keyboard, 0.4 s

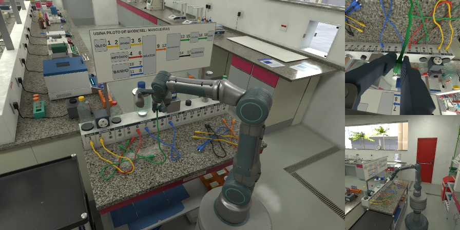R -62 607 968, -15 85 51, -98 -7 -18, 15. Base. Camera 962, 2 55 83, 100 -4 0

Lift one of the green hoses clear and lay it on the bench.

> a30 r107 s12 i11 q9 j2 x15
